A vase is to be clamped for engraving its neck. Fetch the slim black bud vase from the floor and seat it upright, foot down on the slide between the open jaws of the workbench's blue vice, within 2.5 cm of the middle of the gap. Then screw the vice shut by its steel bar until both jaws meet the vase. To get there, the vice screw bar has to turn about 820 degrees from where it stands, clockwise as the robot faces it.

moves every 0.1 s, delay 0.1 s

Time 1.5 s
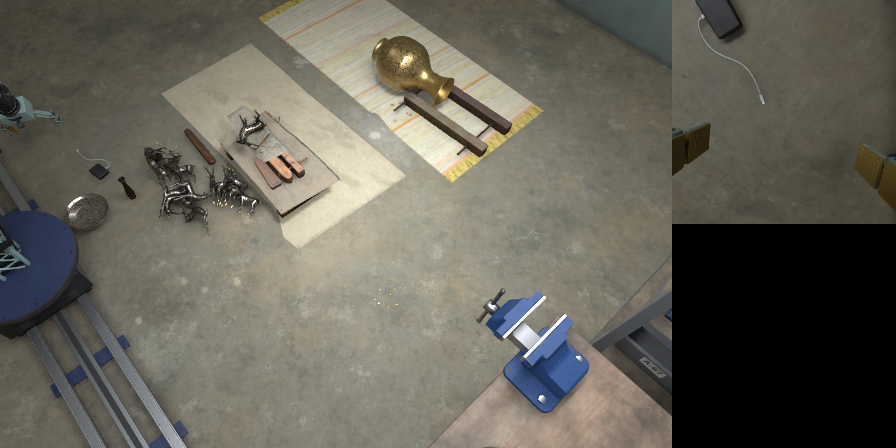C560 R143954637494595530405504469176e145756624

hold
R503497497501499498500
R508493494501497496500
R514487490503495492500
R519482487504493488500
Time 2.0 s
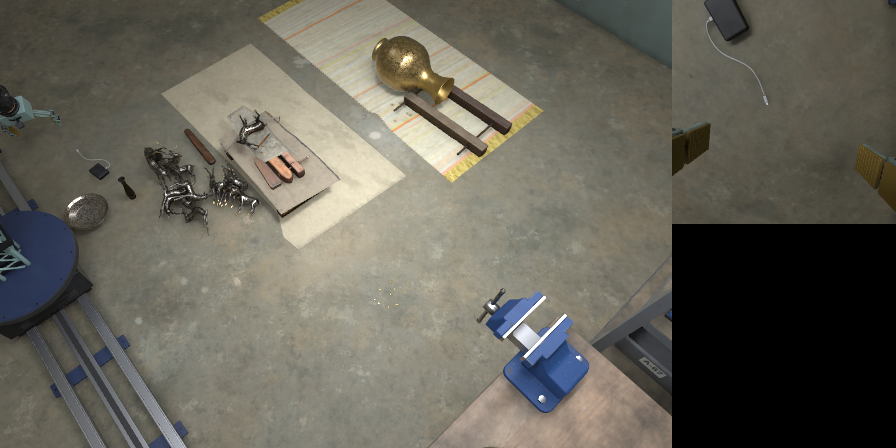C560 R145952636497595531406508466176e145755624

R521478484504491485500
R523477483503491483500
R523476482502491482500
R523476483502491481500
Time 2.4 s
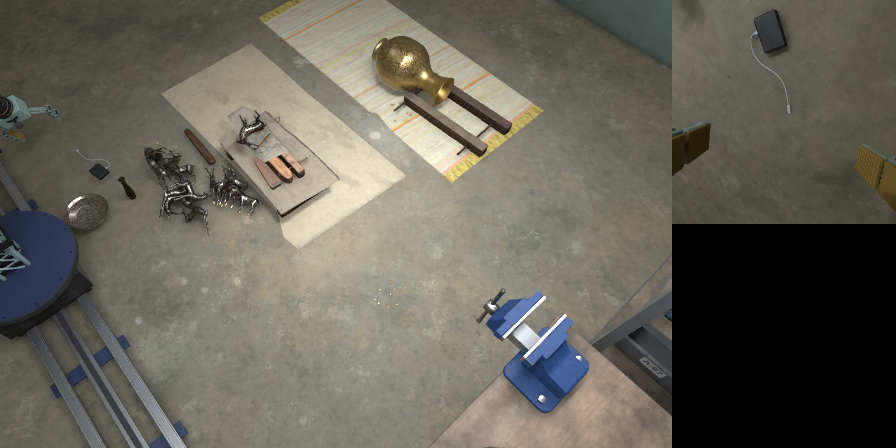C560 R154943629510593537415527455176e140750624

R523474483501491481500
R523474483499491481500
R523473483498491481500
R524475482498491480500
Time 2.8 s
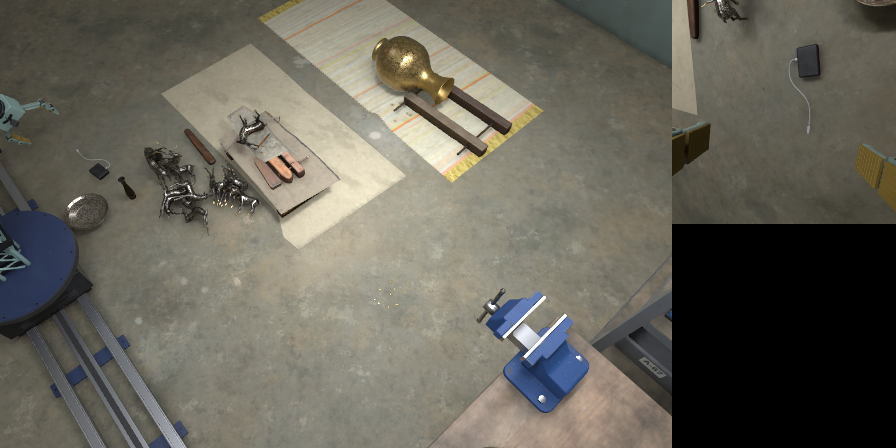C560 R163933623524588540431545444176e133746622

R525476481497491481500
R526477480495491481500
R527480479494491482500
R529483477493491482491
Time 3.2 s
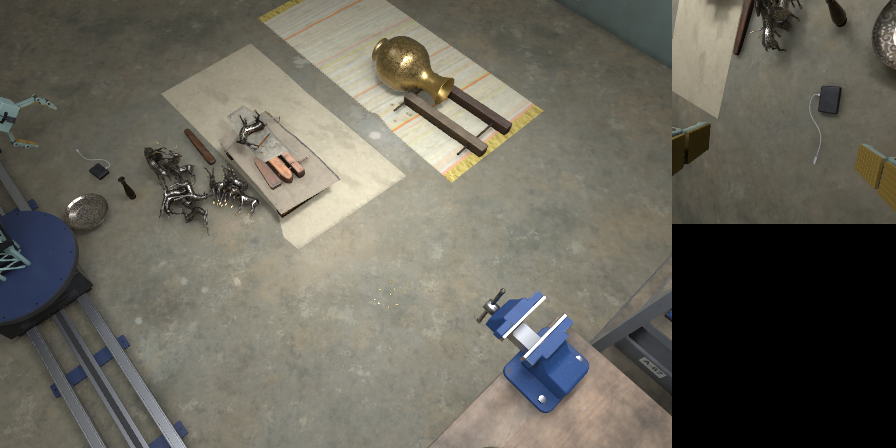C560 R173923615538583540452555432176e128743621

R531488477492491483500
R531492476491491484479
R533498475490491484500
R534502473490491485478
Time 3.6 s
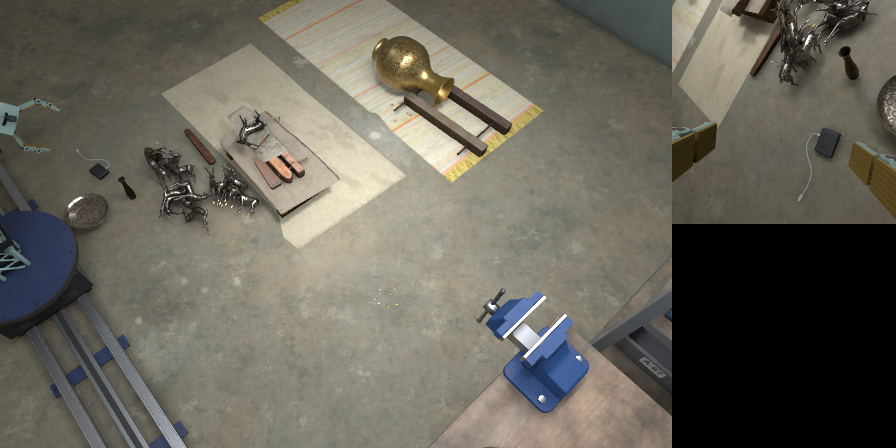C560 R186918605549579537474554420157e129744621

R534508473489491486500
R534513473488491487484
R533518473487491488500
R533522473487491489484
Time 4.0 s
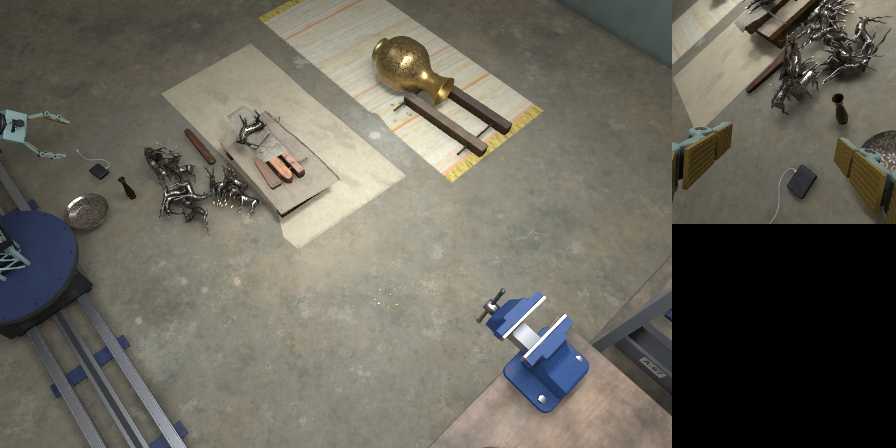C560 R200922595558575533495543410130e135754622

R531526473487490489500
R530529474486490490483
R528532476486490491500
R526534479486489492485
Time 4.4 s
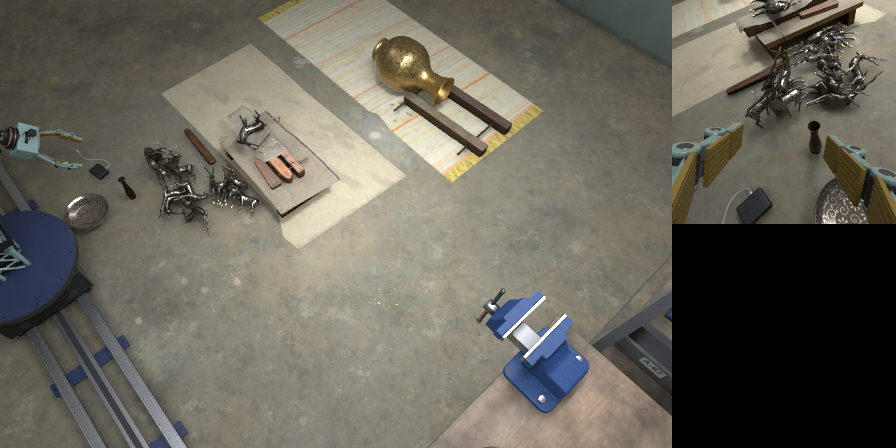C560 R213933584564572528514524404104e145769621

R523534480487490493500
R520531482488491494495
R515525486491493496500
R511518491494495498500
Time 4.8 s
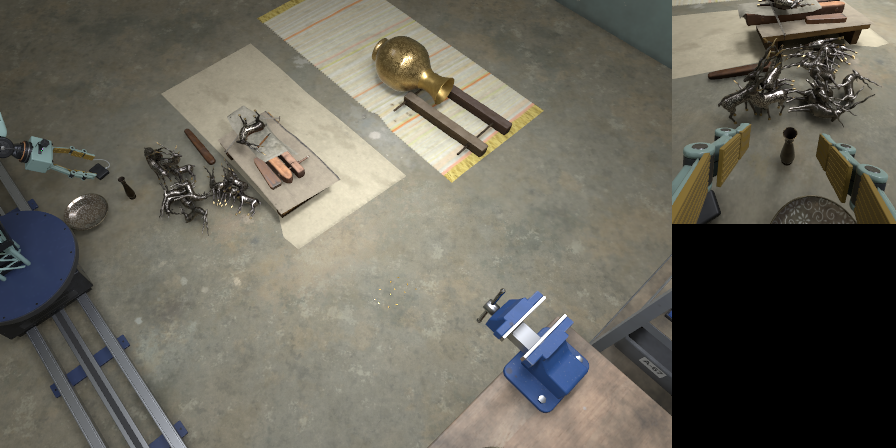C560 R221945578568570524528507404090e155785618

R506510495497497499500
hold
hold
hold
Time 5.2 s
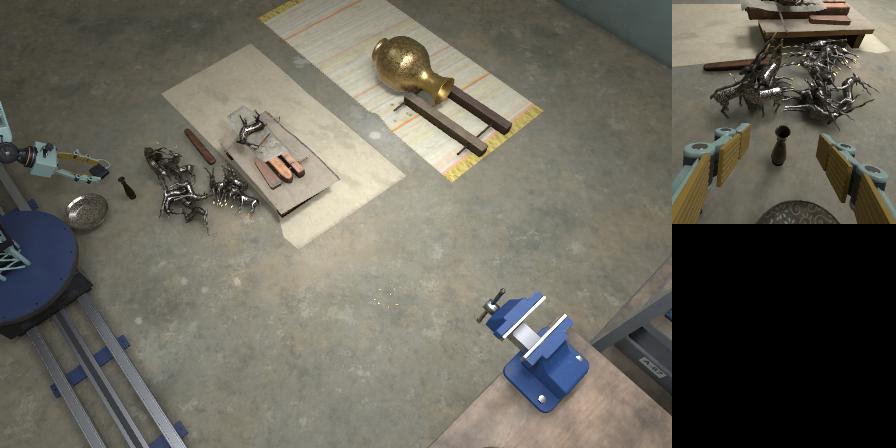C560 R224950575568569524533500405090e159791617

R500503499
R500510499e500509500
R500518500e500518500
R500525500e500524500
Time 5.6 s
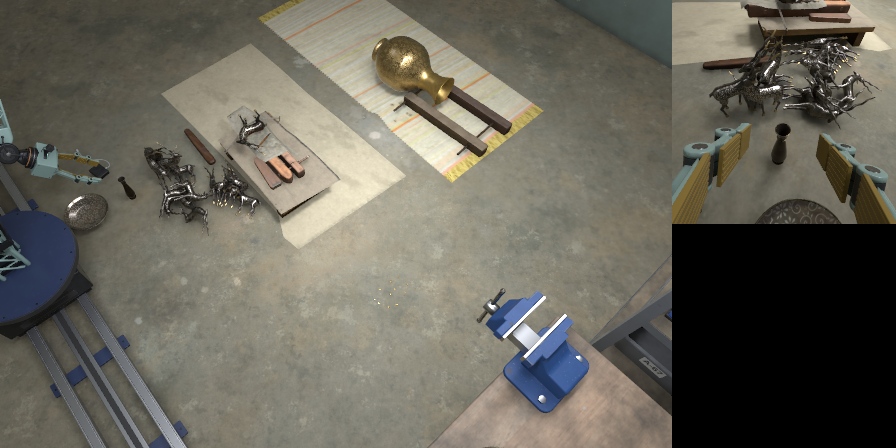C560 R224953575568569524532500405090e159792617

R500526500e500525499
R500524500e500523499
R500519501e500519500
R500512501e500513503
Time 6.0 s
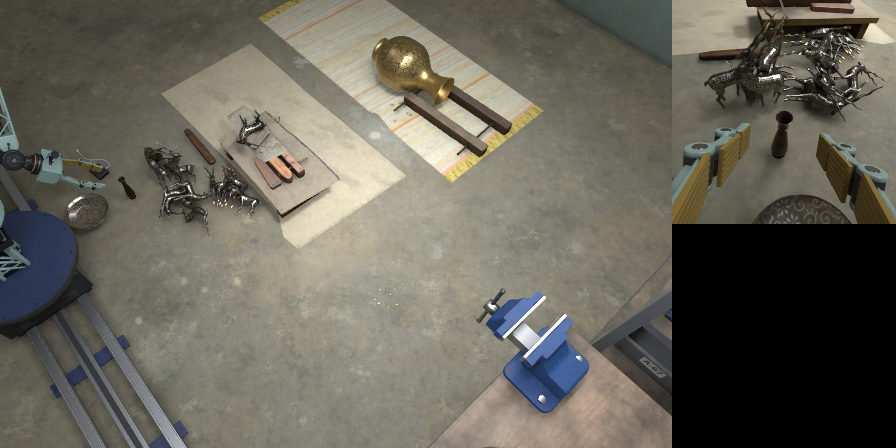C560 R224963575568569524532500405090e159802616

hold
hold
hold
R500502499499500500500
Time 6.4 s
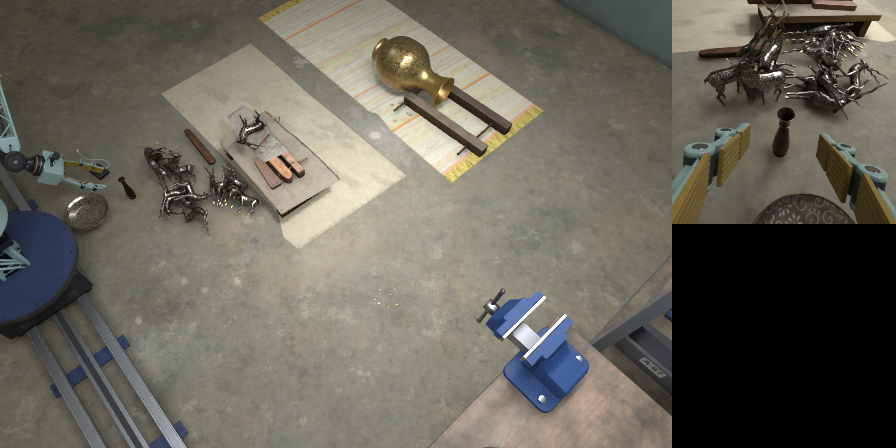C560 R224964575568569524533501405090e159806617

hold
R502503501500500500494
R508508502
R515516504500500500484
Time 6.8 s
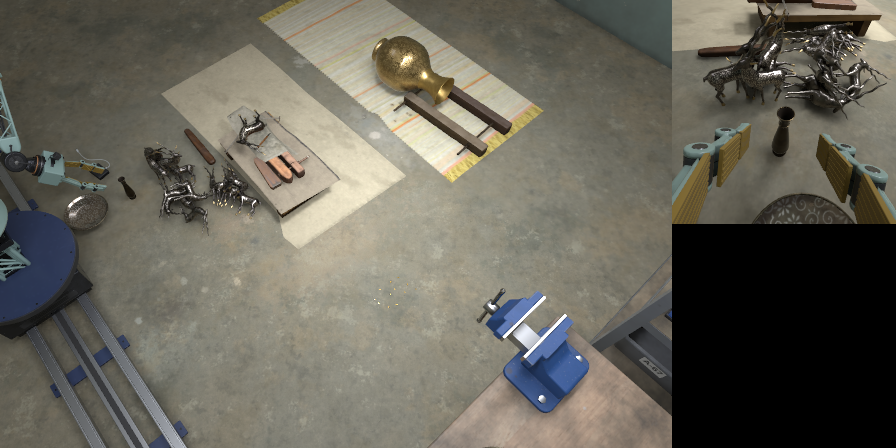C560 R224965575568569523533500405090e159806617

R521523505
R524527507500499500486
R524527507
R522525506500499501491
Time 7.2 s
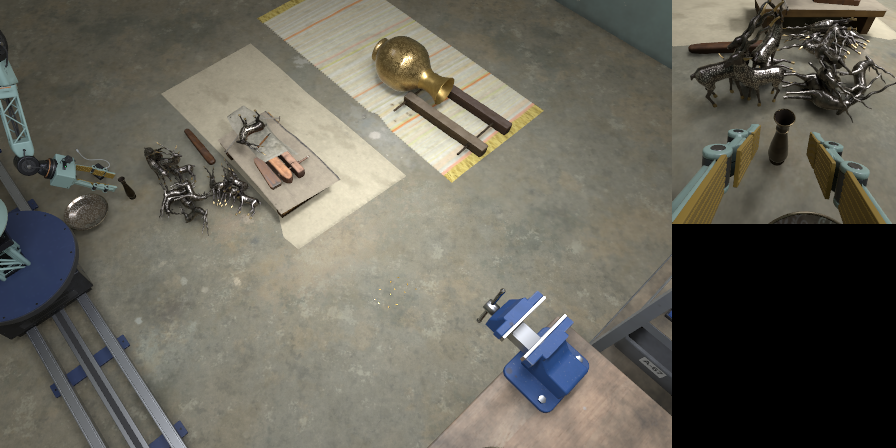C560 R233975578569569523533499405064e172812616

R520522506
R517518505501499501496
R512513504
R508508503
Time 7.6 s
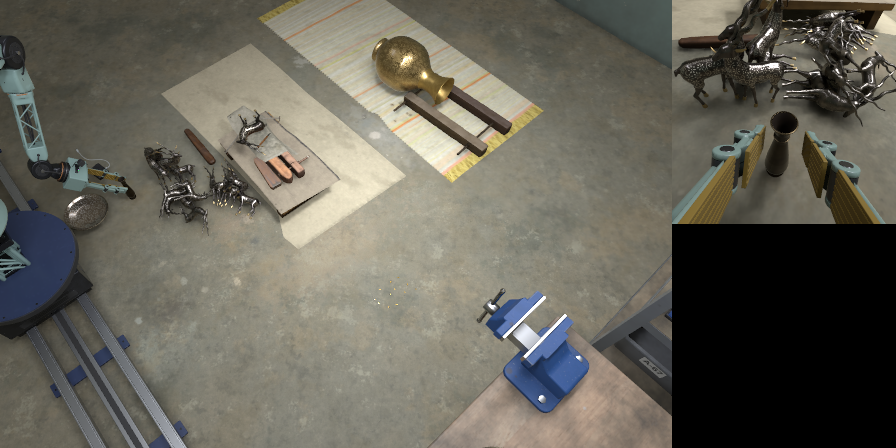C560 R241984580568569523533499406052e186818613

hold
hold
R499500500500500500500
R500500500500500500460
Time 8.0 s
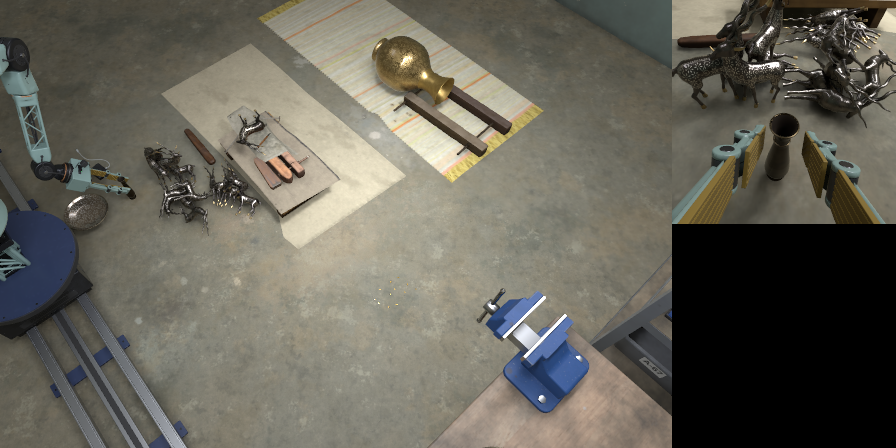C560 R243985581568569524533500406052e189820612

R500500500500500500460
R500500500500500500460
R500500500500500500460
R500500500500500500465
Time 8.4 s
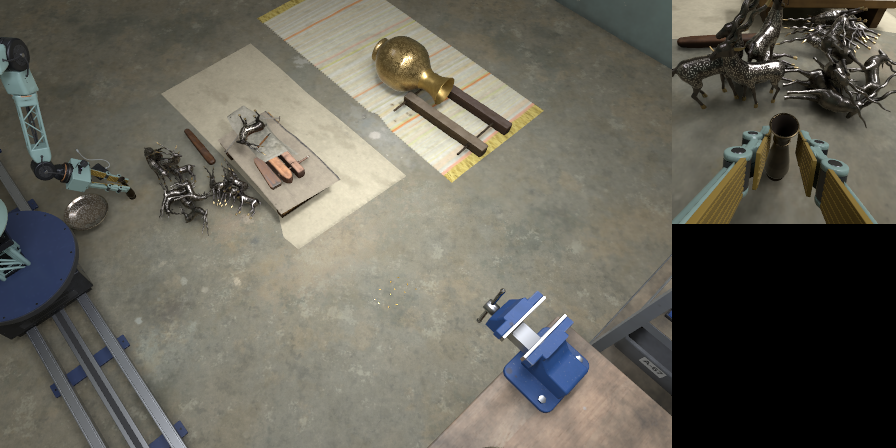C560 R243985581568569524533500406027e189820612

hold
hold
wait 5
R500490500
R500478500
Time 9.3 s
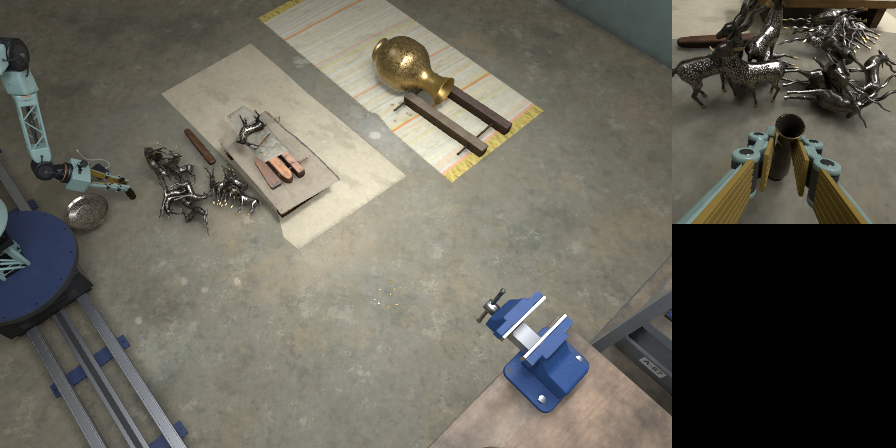C560 R243985581568569524533500406022e189820612

R500463500
R501452501
R501445501
R501442500
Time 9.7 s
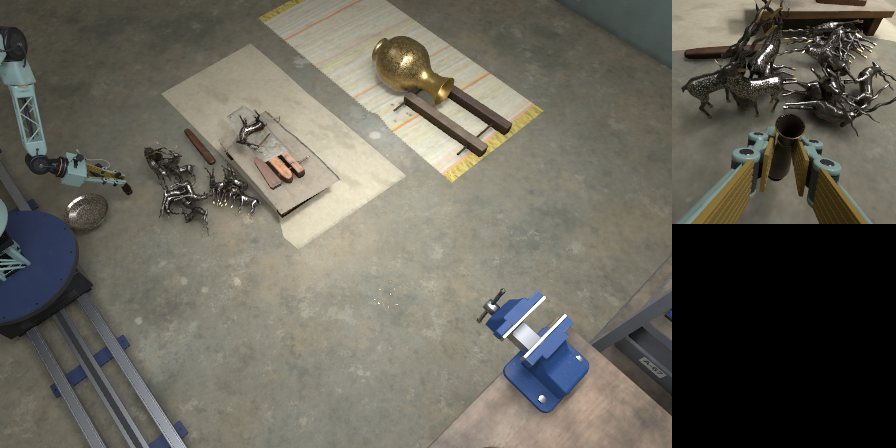C560 R243974580567570524534500406022e191809616

R501441500
R502441500
R504440500
R505440500
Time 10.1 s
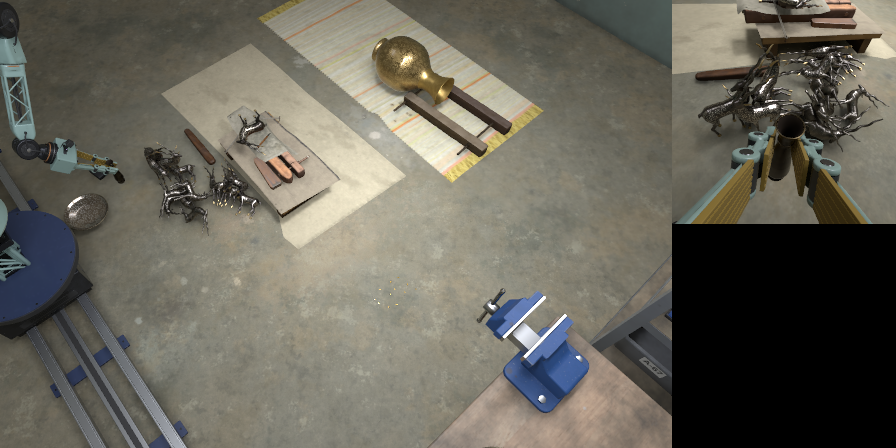C560 R242948581567571524534500406022e192788623

R508441498500502498500
R511441498500503498500
R514442496500503498500
R517443495500503498500
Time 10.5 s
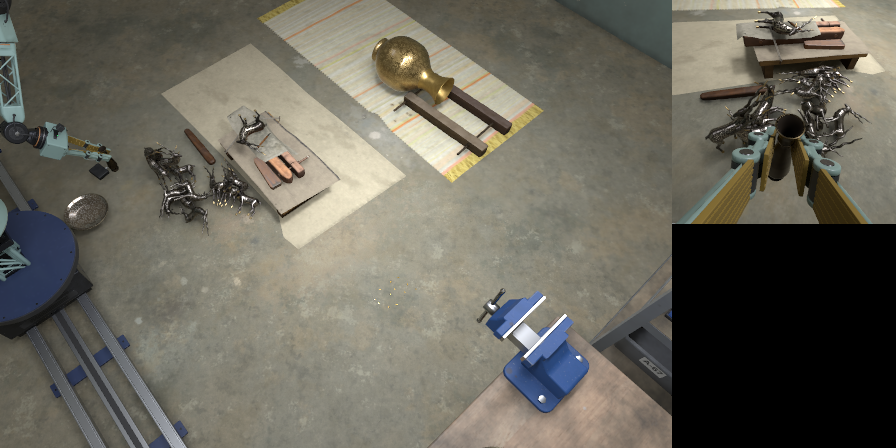C560 R245923580567571523532500405022e196766627

R523446493500504497500
R528448491500505498500
R535452489500506498500
R539456488500507498500
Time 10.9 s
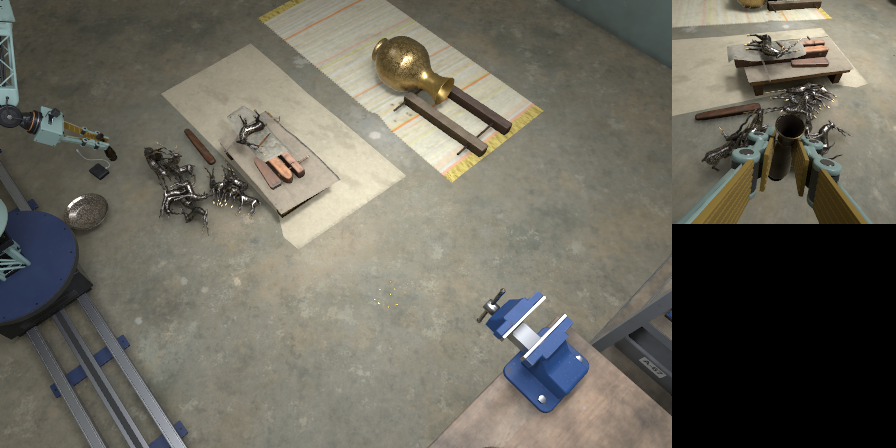C560 R254901577568570520528500404022e209744626

R542460487500508498500
R543461485500508498500
R544461486500507499500
R543460485500507499500
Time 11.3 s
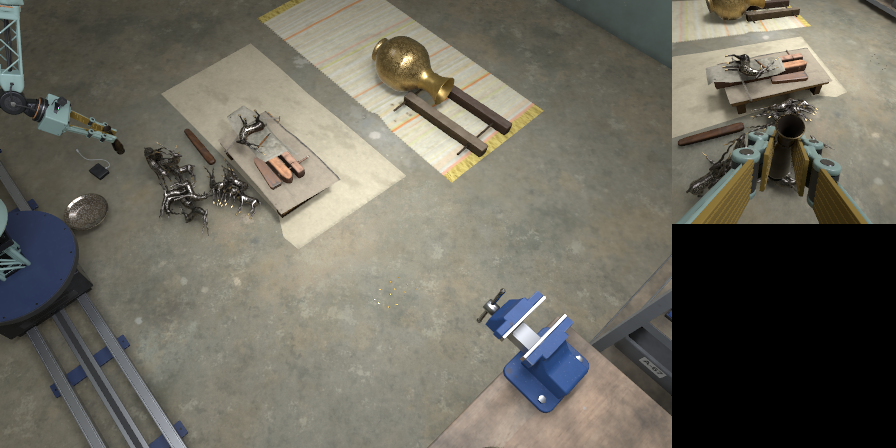C560 R270884572570570513518500402022e231723618

R543461486500508499500
R543461486500508498500
R543461486500508498500
R543460486500507499500
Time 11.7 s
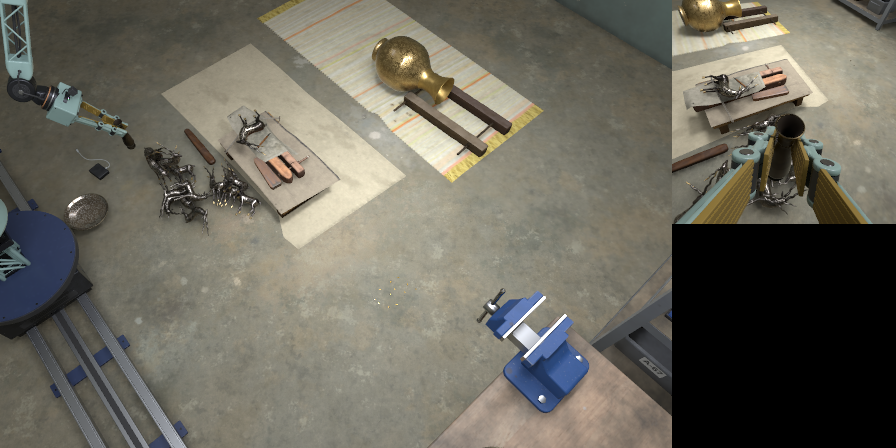C560 R288868567571570506508500400022e250701604

R543461486500507499500
R543460486500507499500
R542460486500507499500
R542460486500507499500
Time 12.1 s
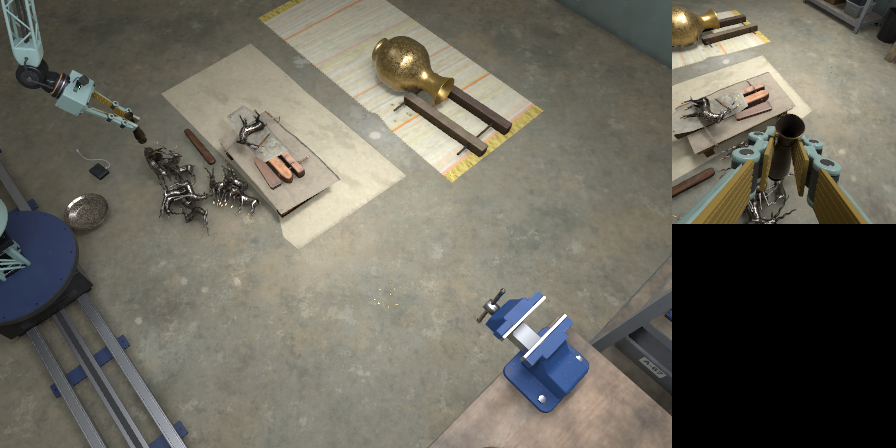C560 R306852561571570499498500400022e262678587

R543461486500507499500
R543461486500507499500
R543460485500508499500
R542460486500507498500
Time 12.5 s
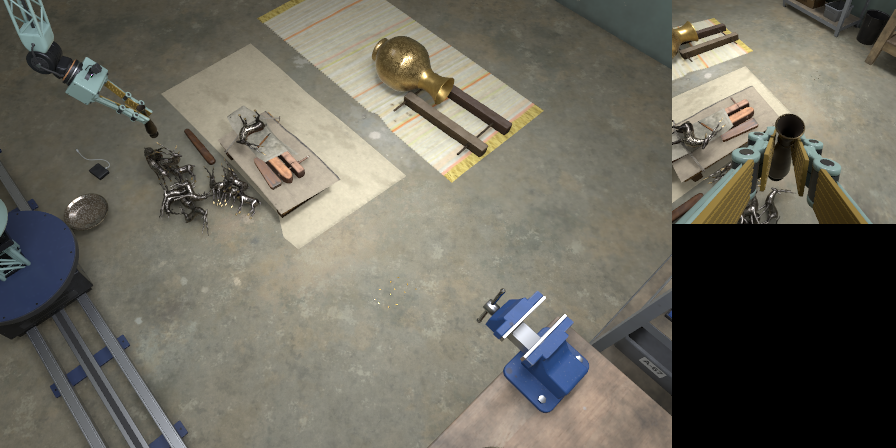C560 R321838556571570492490499401022e268659568

R542461486500507499500
R542461486500507499500
R543460486500507499500
R543460486500507498500
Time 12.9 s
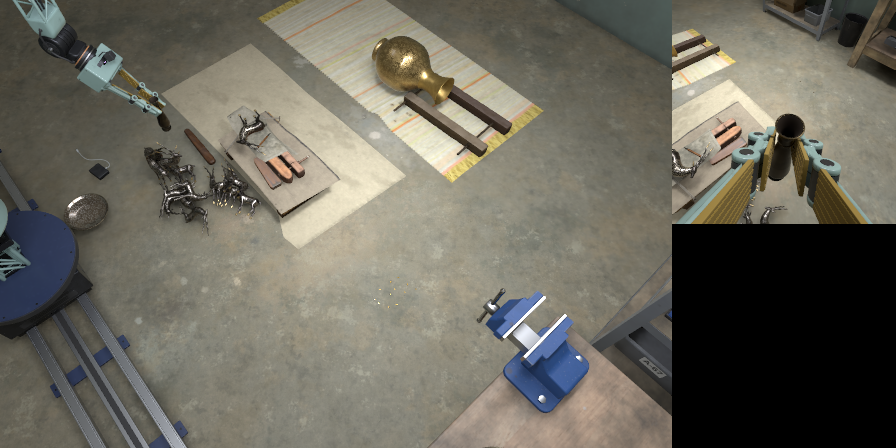C560 R341820550569571484478499402022e269644551

R542460486500507498500
R542460486500507498500
R543460486500507498500
R543461487500507498500
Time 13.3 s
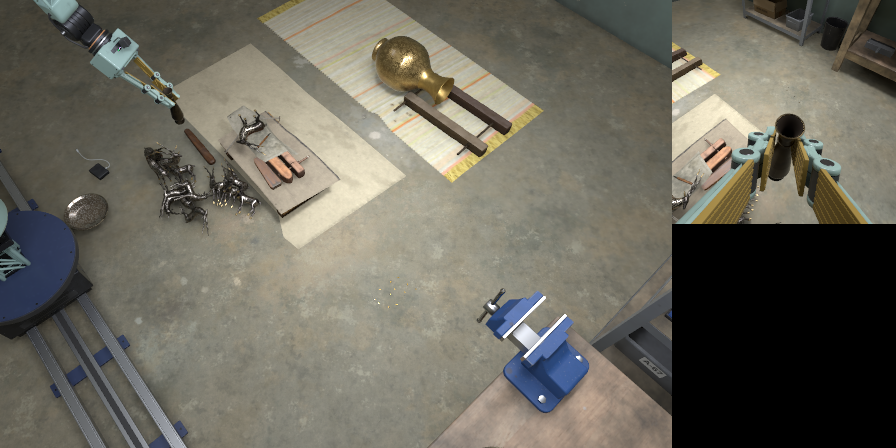C560 R358804544567571477468499405022e269634538

R543461486500507498500
R542460486499507498500
R543460486499506498500
R543460486500506498500
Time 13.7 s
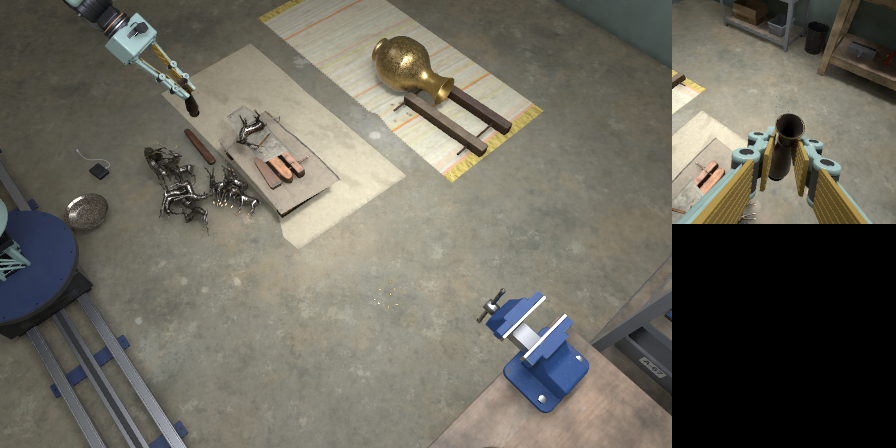C560 R376788539564571470458499409022e269628529

R543461485500507498500
R542461486500507498500
R542460486499507498500
R543460486499506497500
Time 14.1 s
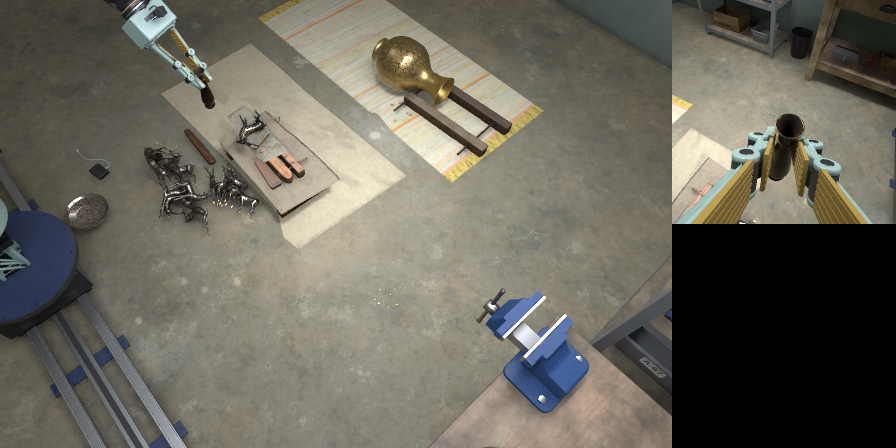C560 R393772533560571464449499414022e272627522

R543461486499506497500
R543461486499506497500
R543461485499507497500
R543460485499507498500
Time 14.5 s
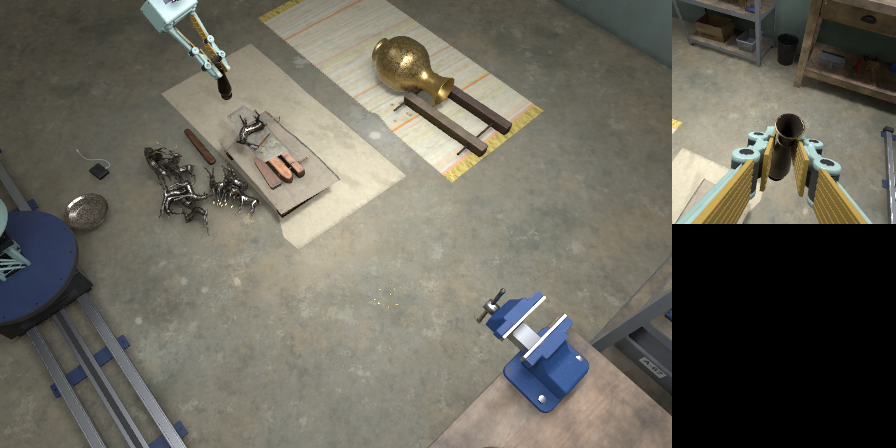C560 R411756528556571458441499419022e277629518

R543461485499506497500
R544461486499506497500
R544461486499506497500
R543462486498506497500
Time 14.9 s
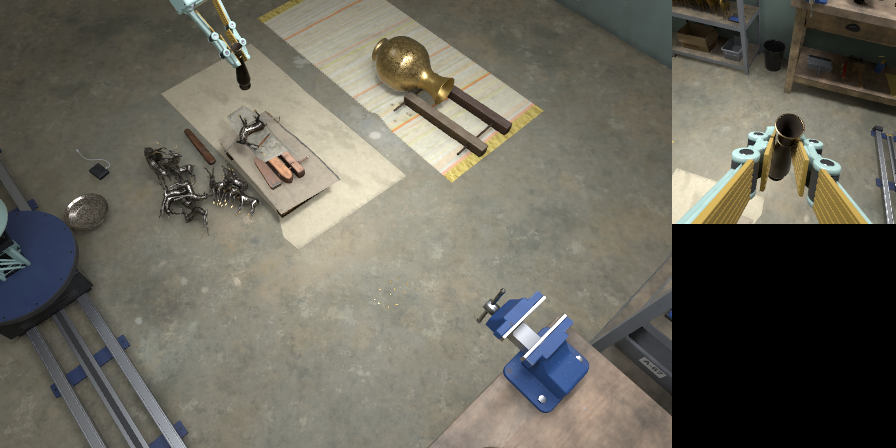C560 R429740522552572453433499425022e285636516

R539465486498506496500
R534469488498505496500
R526477491498503497500
R518486494498502497500
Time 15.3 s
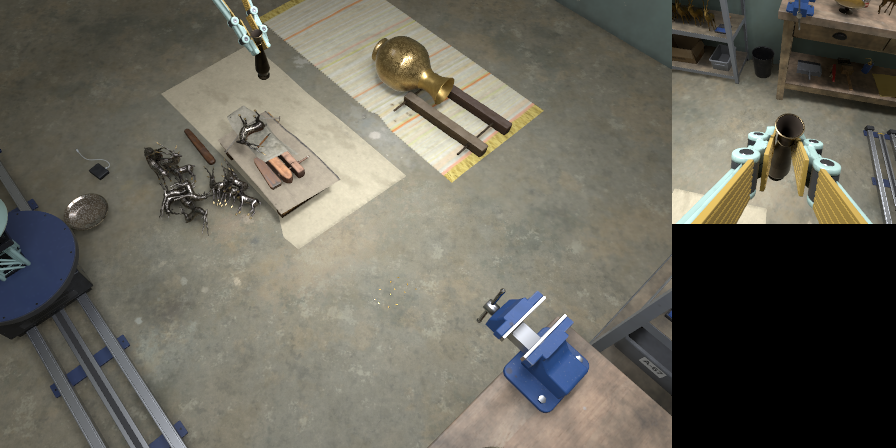C560 R444726517547572449427499432022e297648516

R509493498
hold
hold
hold
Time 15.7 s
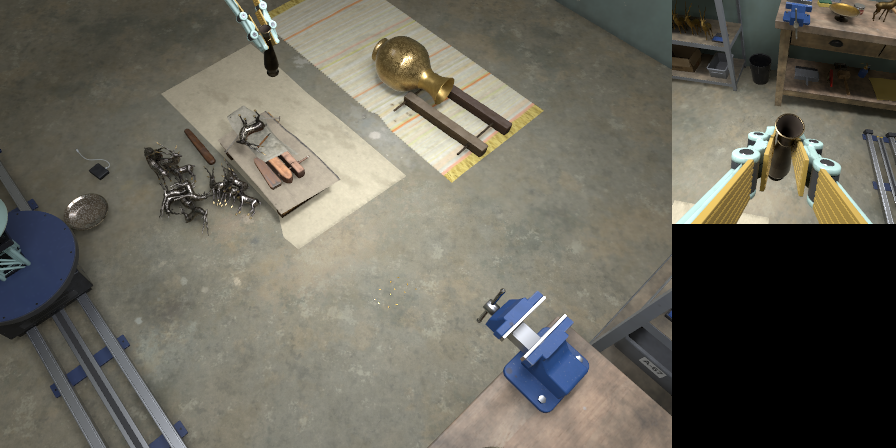C560 R449722516547570447425500434022e300653516

hold
B500497500
B500493500
R500500499 B500487500
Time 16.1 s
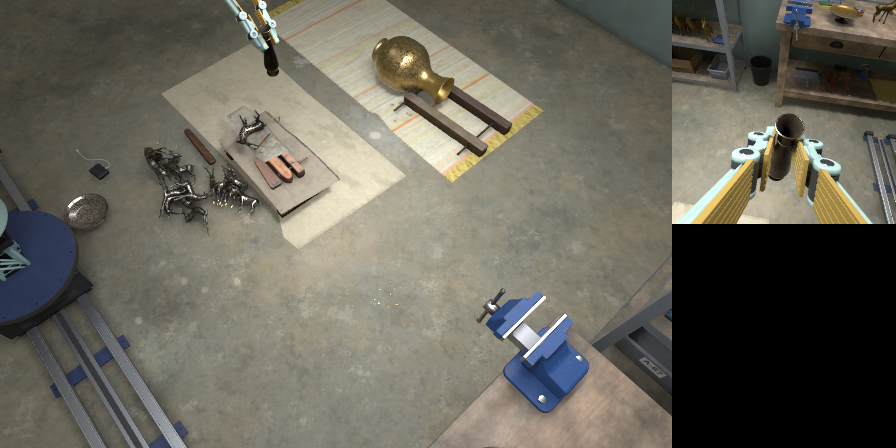C560 R449722516548570447426500433022e300652516

B499481500
B499475500
B500470500
B500466500
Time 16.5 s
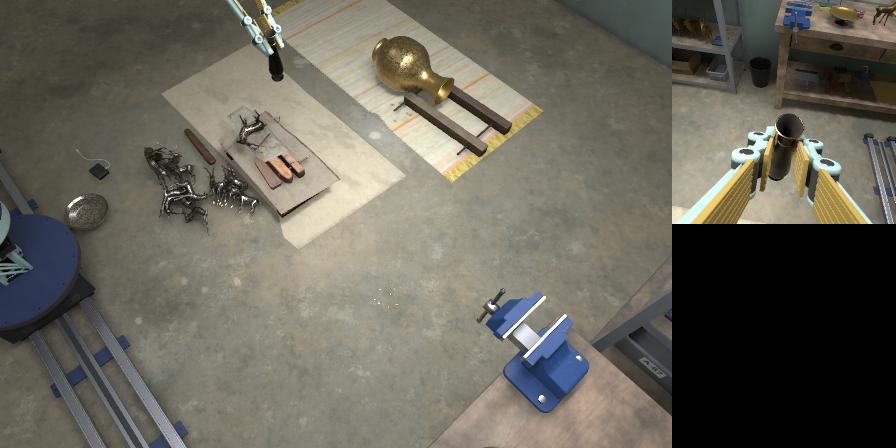C560 R454722510548570447426500433022e304652511

B499461500
B499456500
B499451500
B499447500
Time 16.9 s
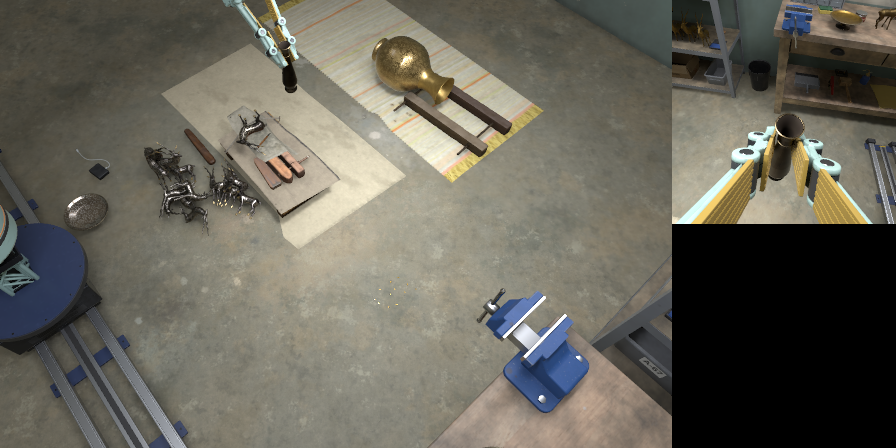C560 R464722499548570447426500433022e315652499

B499443501
B499440501
B499437500
B499434500
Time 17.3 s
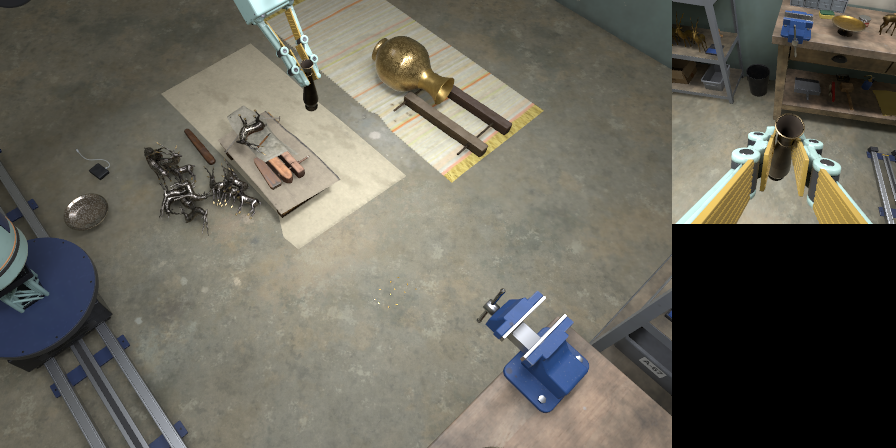C560 R479722482548570447426500433022e330652482

B498432500
B498429500
B499428500
B499426501
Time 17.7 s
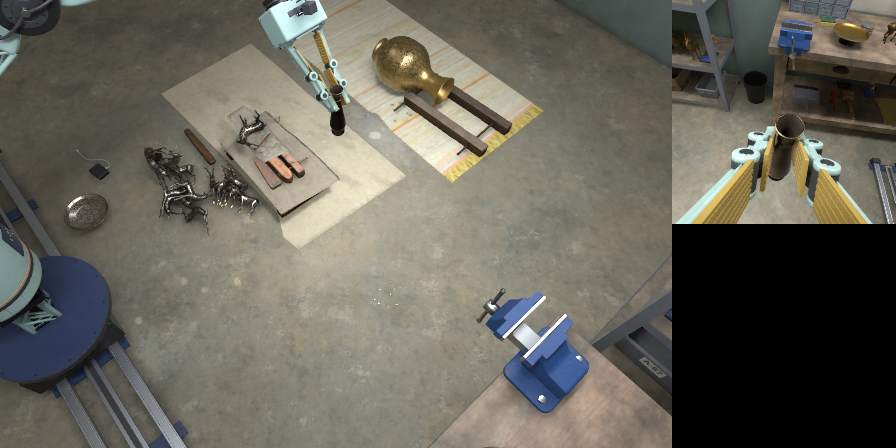C560 R497722461548570447426500433022e348652461

B498425500
B498425500
B499425500
B499426500
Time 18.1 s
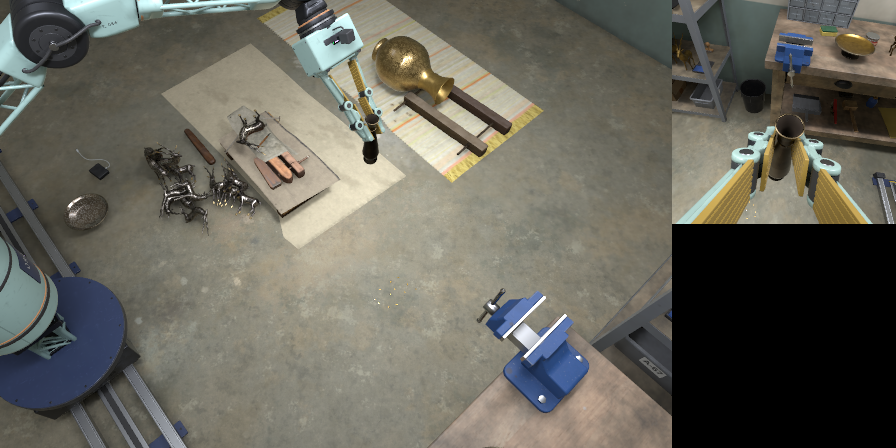C560 R518722438548570447426500433022e368652438

B498427501
B498428500
B499430500
B499432500
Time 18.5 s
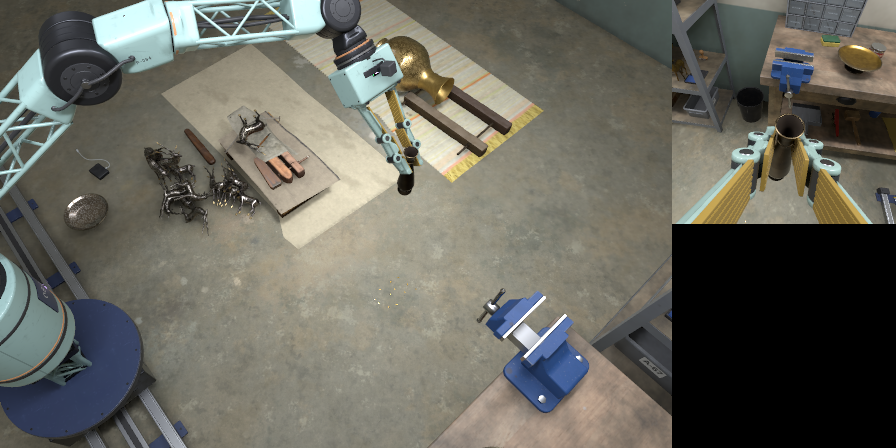C560 R535722419548570447426500433022e388652416

B498434500
B498437500
B499440500
B499444501
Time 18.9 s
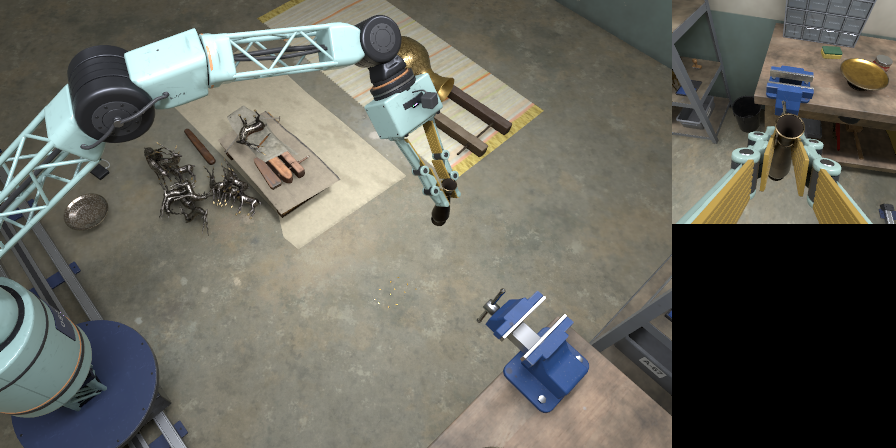C560 R553722398548570447426500433022e406652395

B499447501
B499452500
R500499501499500500500 B499457500
B499461500
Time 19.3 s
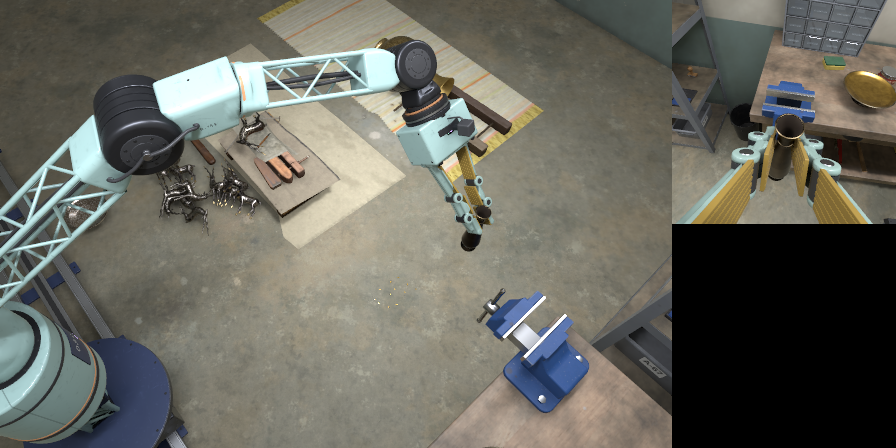C560 R570722380548570447426500433022e421652379

B499466500
B499471500
B500477500
B500483500
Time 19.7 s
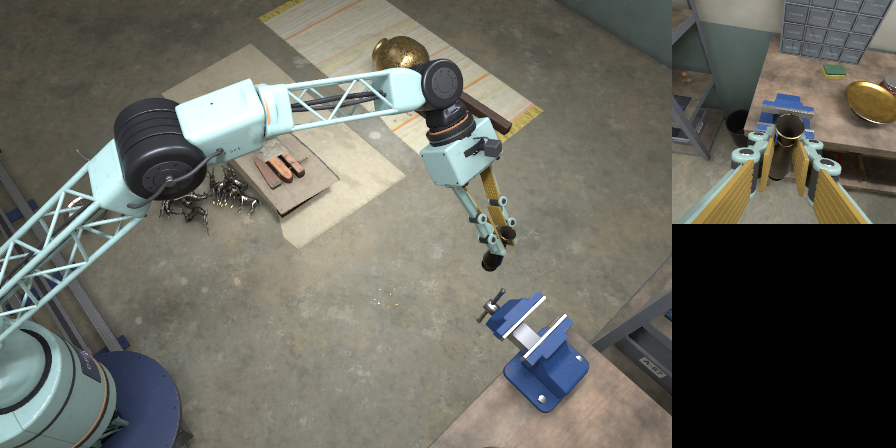C560 R580722369548570447426500433022e430653369

B499488500
B499493500
hold
hold
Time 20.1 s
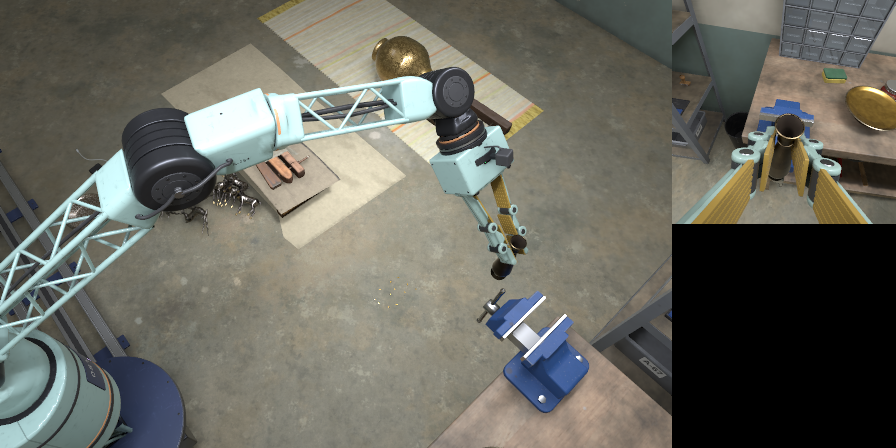C560 R583722364548570447426500433022e434652365

hold
hold
hold
R506501492
